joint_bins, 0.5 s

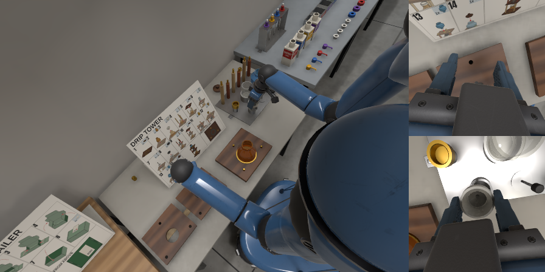R joints 11 1 89 2 -78 -12, 484 -289 84, 21 0 -98, 0 -100 0, 53. L joints 4 -3 100 11 -81 -34, 485 202 131, 29 -17 -94, -50 -87 0, 61. Torso joints 763. Base. Camera 144 336 988, 40 -31 -86, -76 -63 -12

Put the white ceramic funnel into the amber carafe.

83 102 194 118 89 174 127 128 128 128 128 128 128 164 128 128 128 128
